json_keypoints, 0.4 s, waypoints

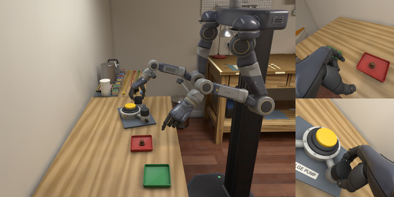R 522 -227 86, 0 0 -100, 99 11 0, 42, tips 12 16 124, 25 74 125, 6 74 124, -10 43 56, -22 42 51. L 419 252 143, 34 -33 -88, -70 -71 0, 47, tips 16 -4 124, 16 -89 126, 6 -43 74, -10 -40 65, -21 -39 59. Base. Camera 630 1219 692, -11 -92 -39, -99 13 -3
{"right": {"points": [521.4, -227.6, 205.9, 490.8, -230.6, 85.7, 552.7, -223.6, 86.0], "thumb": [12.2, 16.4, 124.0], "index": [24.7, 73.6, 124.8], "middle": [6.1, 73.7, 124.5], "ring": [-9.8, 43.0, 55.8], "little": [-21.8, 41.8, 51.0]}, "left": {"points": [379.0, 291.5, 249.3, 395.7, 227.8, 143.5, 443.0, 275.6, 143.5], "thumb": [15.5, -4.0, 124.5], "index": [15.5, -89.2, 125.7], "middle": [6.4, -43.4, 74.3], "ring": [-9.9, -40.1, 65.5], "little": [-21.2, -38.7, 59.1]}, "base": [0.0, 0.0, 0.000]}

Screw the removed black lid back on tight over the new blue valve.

{"right": {"points": [519.8, -227.3, 199.4, 501.8, -210.5, 79.6, 536.5, -243.2, 79.3], "thumb": [18.8, 49.2, 116.0], "index": [21.9, 59.4, 122.6], "middle": [6.6, 58.9, 120.1], "ring": [-9.9, 43.3, 55.6], "little": [-21.5, 41.8, 51.0]}, "left": {"points": [380.0, 291.6, 248.9, 396.5, 227.9, 143.1, 443.9, 275.6, 143.1], "thumb": [15.5, -4.1, 124.5], "index": [15.8, -88.6, 125.6], "middle": [5.7, -43.7, 73.9], "ring": [-10.0, -40.2, 65.7], "little": [-20.8, -39.0, 58.4]}, "base": [-0.1, 0.0, 0.000]}
